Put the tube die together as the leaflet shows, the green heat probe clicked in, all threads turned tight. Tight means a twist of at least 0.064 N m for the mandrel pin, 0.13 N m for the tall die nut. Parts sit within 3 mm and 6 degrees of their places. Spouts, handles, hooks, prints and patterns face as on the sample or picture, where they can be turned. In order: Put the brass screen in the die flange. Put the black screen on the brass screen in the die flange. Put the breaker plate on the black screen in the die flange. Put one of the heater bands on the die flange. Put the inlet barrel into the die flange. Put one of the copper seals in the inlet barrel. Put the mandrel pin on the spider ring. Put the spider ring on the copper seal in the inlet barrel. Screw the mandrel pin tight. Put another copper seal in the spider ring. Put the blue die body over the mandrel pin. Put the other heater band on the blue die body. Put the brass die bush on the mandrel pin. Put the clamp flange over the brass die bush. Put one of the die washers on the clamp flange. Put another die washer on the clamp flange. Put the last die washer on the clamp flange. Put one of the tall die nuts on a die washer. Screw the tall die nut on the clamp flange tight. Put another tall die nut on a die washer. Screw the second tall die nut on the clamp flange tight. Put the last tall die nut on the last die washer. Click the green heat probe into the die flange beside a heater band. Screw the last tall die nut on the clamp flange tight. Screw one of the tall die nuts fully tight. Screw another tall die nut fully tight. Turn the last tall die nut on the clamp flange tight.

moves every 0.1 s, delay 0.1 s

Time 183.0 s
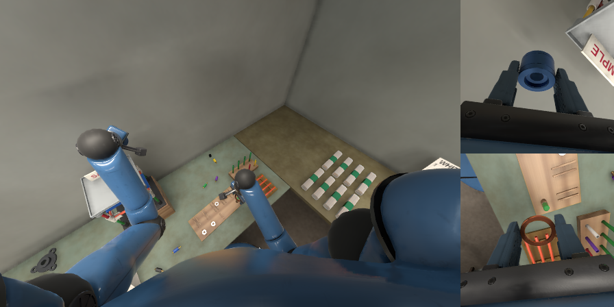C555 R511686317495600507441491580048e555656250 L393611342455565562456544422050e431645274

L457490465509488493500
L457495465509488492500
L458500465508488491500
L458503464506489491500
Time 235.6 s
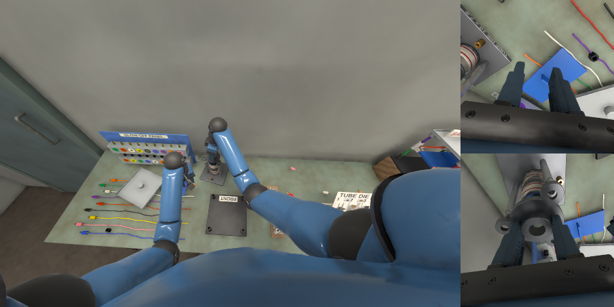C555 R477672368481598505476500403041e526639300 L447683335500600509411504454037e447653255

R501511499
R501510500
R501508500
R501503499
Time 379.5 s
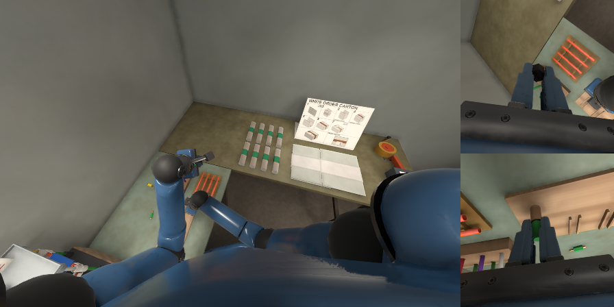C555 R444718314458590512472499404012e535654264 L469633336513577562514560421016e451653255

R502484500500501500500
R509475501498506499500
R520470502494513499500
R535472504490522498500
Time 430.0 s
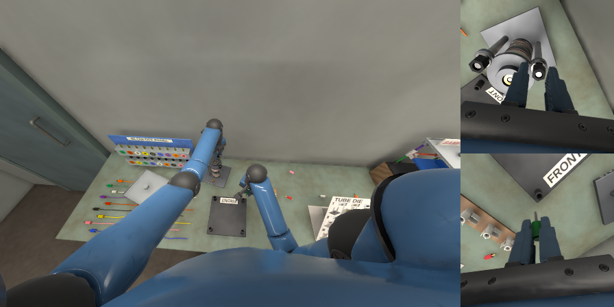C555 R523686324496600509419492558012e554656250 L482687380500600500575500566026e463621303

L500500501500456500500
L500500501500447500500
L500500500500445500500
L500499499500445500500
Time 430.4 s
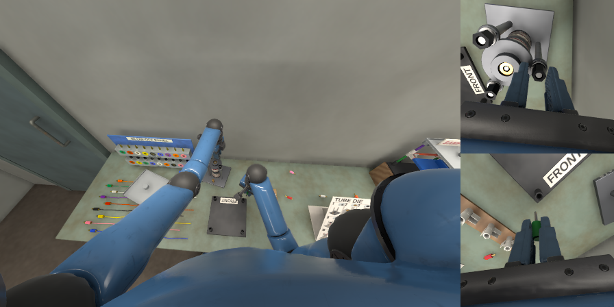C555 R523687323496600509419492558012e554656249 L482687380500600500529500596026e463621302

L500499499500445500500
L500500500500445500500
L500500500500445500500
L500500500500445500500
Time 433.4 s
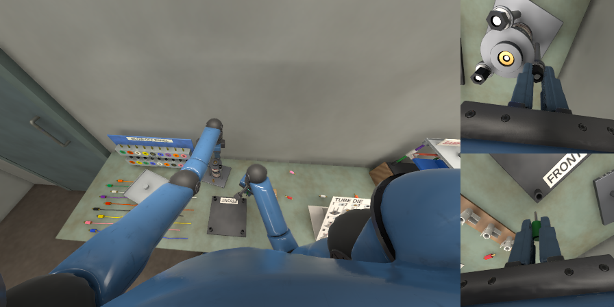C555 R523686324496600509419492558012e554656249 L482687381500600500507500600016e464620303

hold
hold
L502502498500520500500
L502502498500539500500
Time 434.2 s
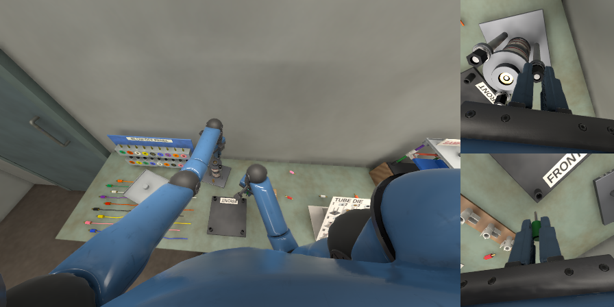C555 R523686323496600509419492558012e554656249 L482687381500600501570500572016e463620303

hold
hold
L501501496499501500510
hold
hold
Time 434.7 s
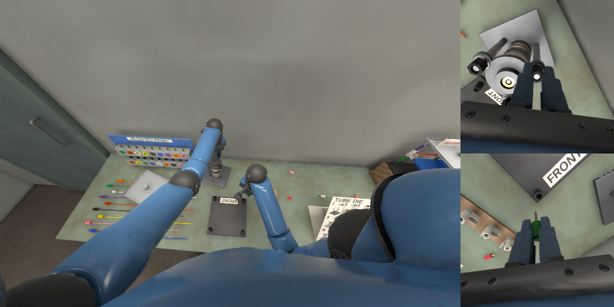C555 R523686323496600509419492558012e554656249 L482687381500600501575500566016e464620303

L501500499
L500500500500487500500
L500500500500465500500
L500500500500450500500
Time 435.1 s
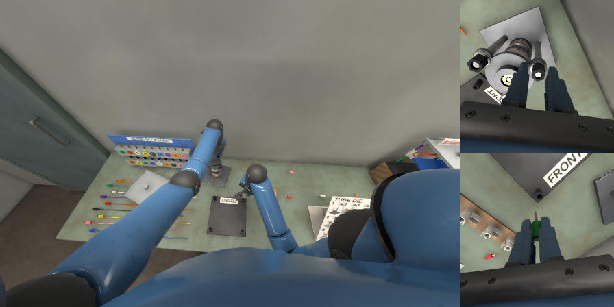C555 R523686324496600509419492558012e554656250 L482687381500600500570500571026e463620303

L500499500500446500500
L500499500500445500500
L500499500500445500500
L500500499500445500500
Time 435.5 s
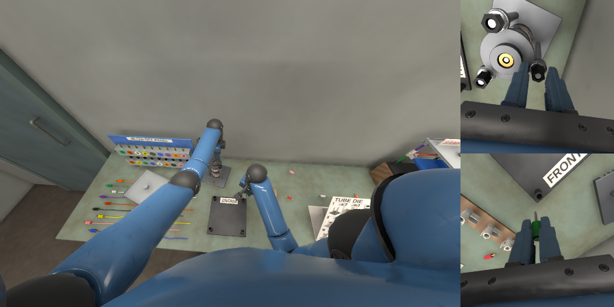C555 R523686323496600509419492558012e554656249 L482687380500600500499500600026e464620303

L500500500500445500500
L500500500500445500500
L500499500500445500500
L500500499500457500481
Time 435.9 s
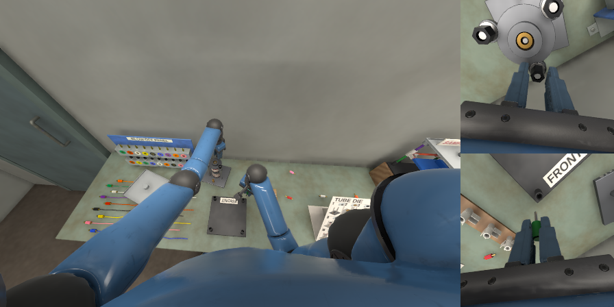C555 R523686324496600509419492558012e554656249 L482687381500600500425500566026e463620303

L500500500500480500500
hold
hold
L500500499500500500500
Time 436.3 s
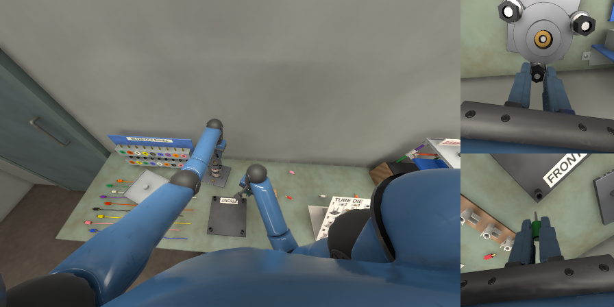C555 R523686324496600509419492558012e554656250 L482687381500600500405500533017e463620304

hold
hold
hold
hold
L500500499500519500500
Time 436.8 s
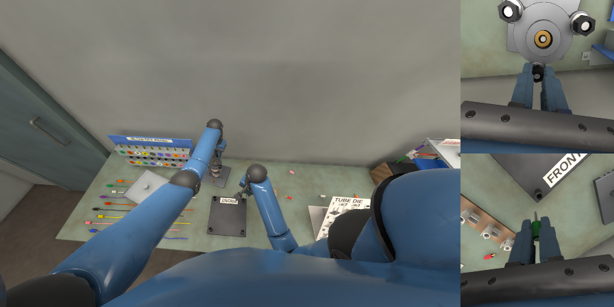C555 R523686323496600509419492558012e554656249 L482687380500600500405500533016e463620303

L500500499500539500500
L500500499500546500500
L500500499500543500500
L500499499500526500500
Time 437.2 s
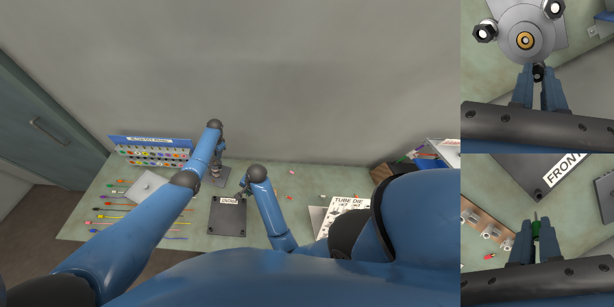C555 R523686323496600509419492558012e554656249 L482687380500600500436500577016e463620303

L500499499500509500500
hold
hold
L500499499500519500500
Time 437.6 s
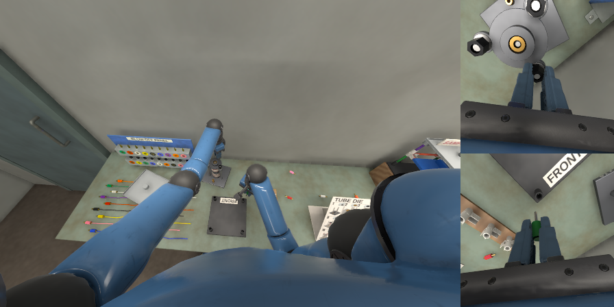C555 R523686323496600509419492558012e554656249 L482687380500600500449500586016e463620303

L501499499500539500500
L501499499500546500500
L501499499500543500500
L501499498500527500500
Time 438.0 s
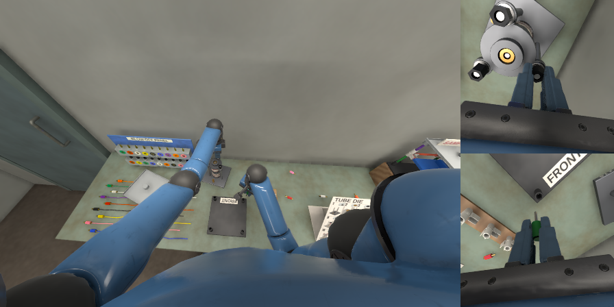C555 R523686323496600509419492558012e554656249 L482687381500600500500500600016e464620303

hold
hold
hold
L501499498500519500500
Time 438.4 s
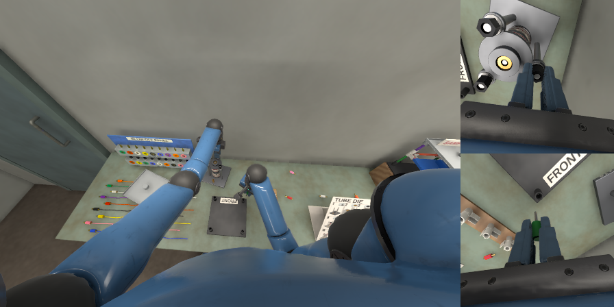C555 R523686323496600509419492558012e554656249 L482687380500600500516500599016e464620303

L501499498500539500500
L501499498500546500500
L501499498500543500500
L500499498500527500500
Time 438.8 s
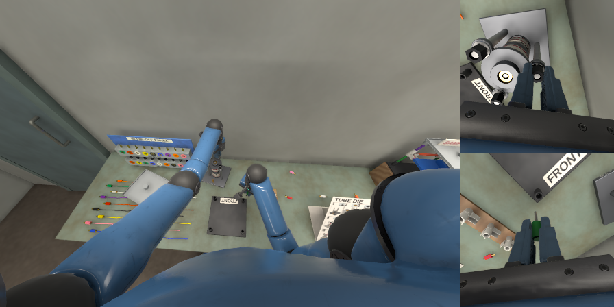C555 R523686323496600508419492558012e554656249 L482687381500600500565500576016e464620303

hold
hold
hold
L500499498500500500510
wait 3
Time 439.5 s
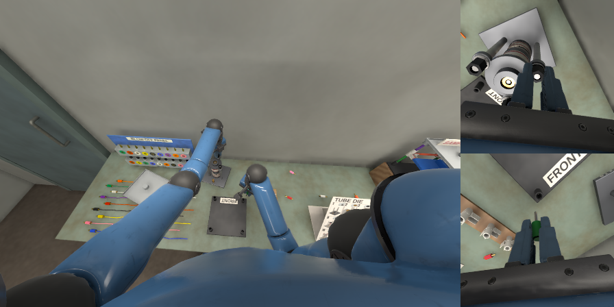C555 R523686323496600509419492558012e554656249 L482687381500600501576500565016e463620303

hold
hold
L500500500500488500500
L500500500500467500500
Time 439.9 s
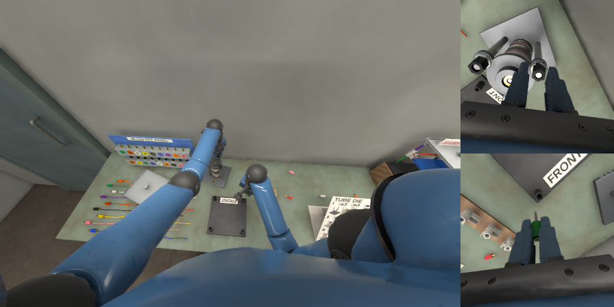C555 R523686324496600509419492558012e554656250 L482687381500600500574500567026e463621303

L500499500500453500500
L500500500500449500500
L500500500500449500500
L500499499500449500500
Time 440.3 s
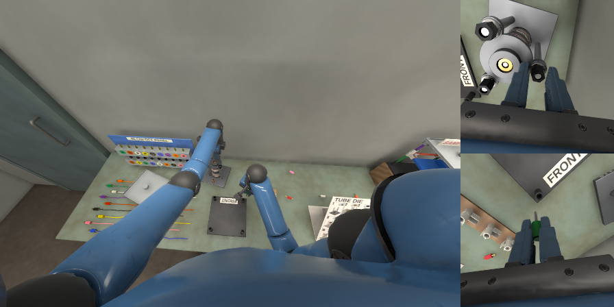C555 R523686323496600509419492558012e554656249 L482688380499600500514500599026e463620303

L500499500500449500500
L500500500500448500500
L500500500500448500500
L500500500500449500500
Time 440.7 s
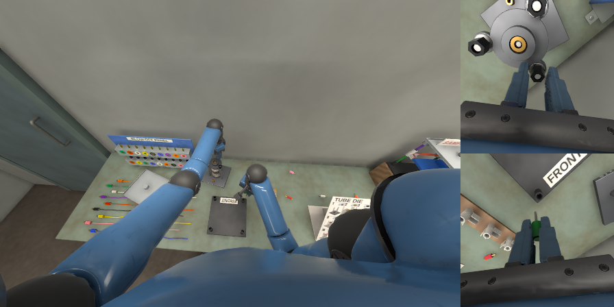C555 R523686324496600509419492558012e554656249 L482687381499600500440500580026e464620303

L500499500500449500500
L500499499500448500500
L500499499500448500500
L500500500500449500500
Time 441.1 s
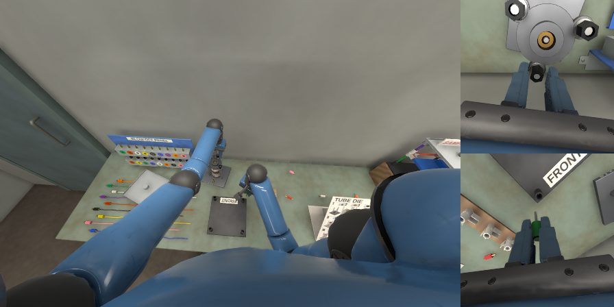C555 R523686323496600509419492558012e554656249 L482687380500600499401500514026e463620303

L500500500501449500500
L500500500501448500500
L500500500500460500500
L500499500500481500500
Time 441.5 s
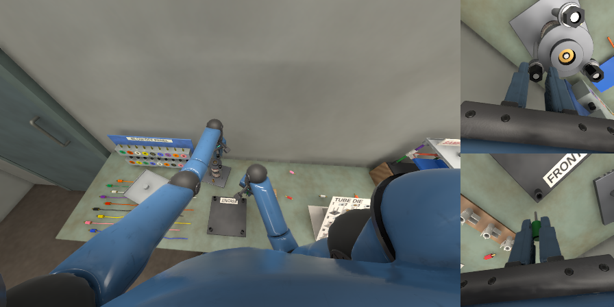C555 R523686323496600509419492558012e554656249 L482687380500600500418500442026e463620303

hold
hold
L500500500500500499481
hold
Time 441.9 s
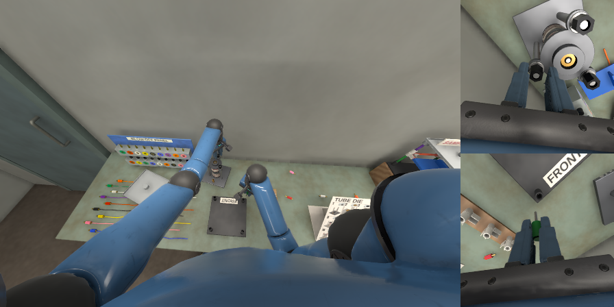C555 R523686324496600509419492558012e554656249 L482687381500600500424500435026e463620303

hold
hold
hold
hold
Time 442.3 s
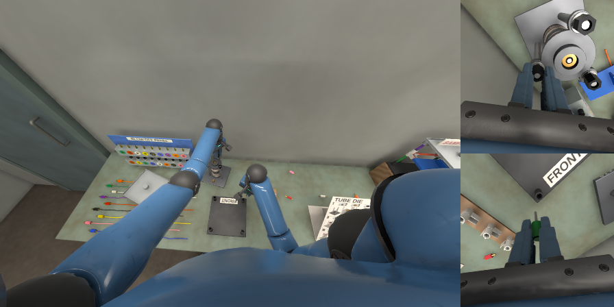C555 R523686323496600509419492558012e554656249 L482687381501600500424501435017e463620303

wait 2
L500500498500520501500
L500500498500539501500
L500500498500546501500
L500500498499543500500
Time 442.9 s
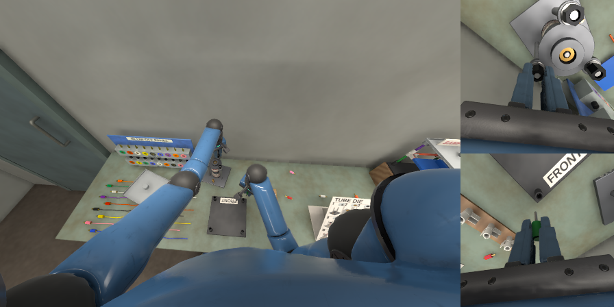C555 R523686323496600509419492558012e554656249 L482687381500600500409500459016e463620303

L499500498499527500500
L499500499500510500500
hold
hold
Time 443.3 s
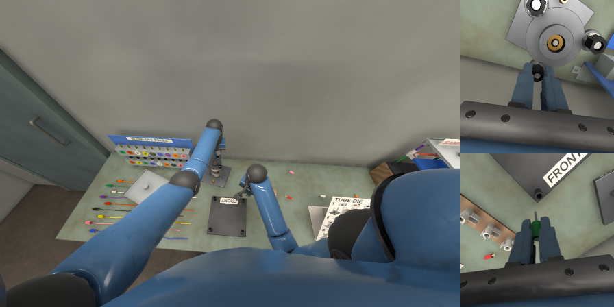C555 R523686323496600509419492558012e554656249 L482687381500600500400500499016e463620303

L500499498500520500500
L500499498500539501500
L500499498500546501500
L500499498500543500500
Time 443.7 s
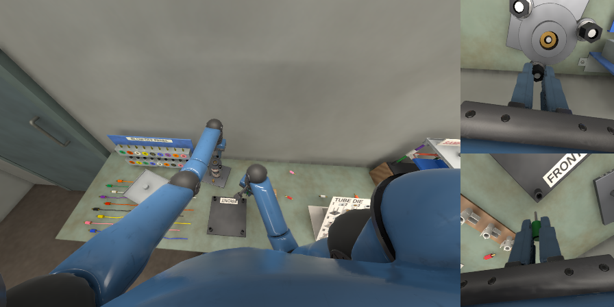C555 R523686323496600508419492558012e554656249 L482687380500600500404500527016e463620303

L500499498500527500500
hold
L500499498500503501500
hold
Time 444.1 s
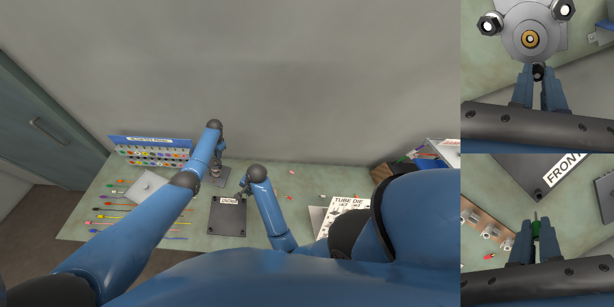C555 R523686323496600509419492558012e554656249 L482687380500600500422500563016e463621303

hold
L500499498499520500500
L500499498499539500500
L500499498500546500500
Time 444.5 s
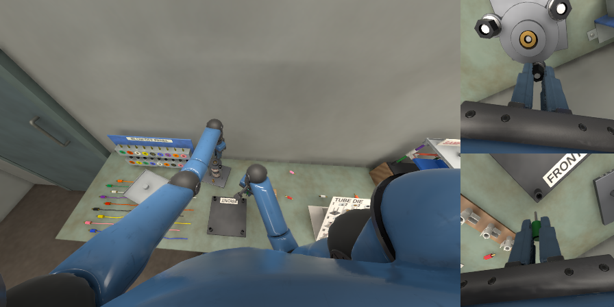C555 R523686323496600509419492558012e554656249 L482687380500600500430500572016e463620303

L500499498500544500500
L500499498500529500500
hold
hold
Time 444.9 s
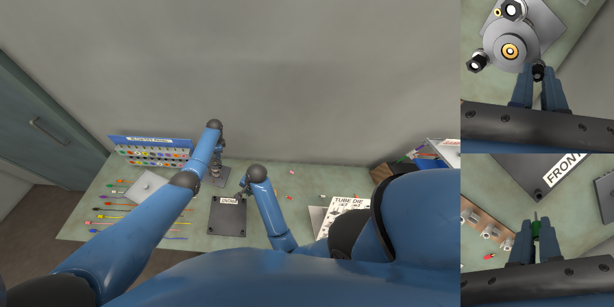C555 R523686323496600509419492558012e554656249 L482687380500600500479500598017e463621303

hold
L500499498500521501500
L500499498500540501500
L501499499499547500500
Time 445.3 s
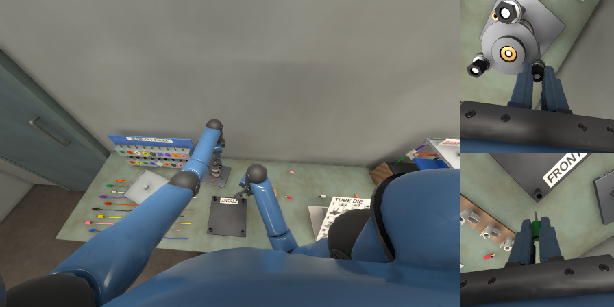C555 R523686323496600509419492558012e554656249 L482687380500600501492499600018e463621303

L501499498499545500500
L501499498500528500500
L501499498500510500500
hold
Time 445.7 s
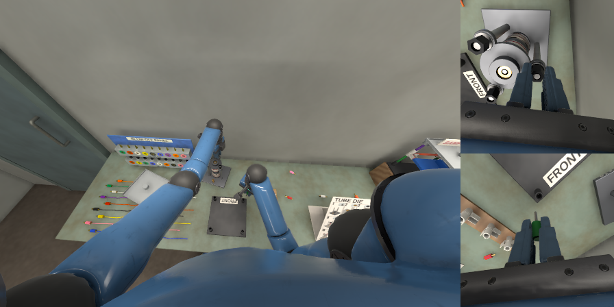C555 R523686323496600509419492558012e554656249 L482687381500600500548500588018e463620303

hold
hold
L500500498500500500510
L500500498500500500508
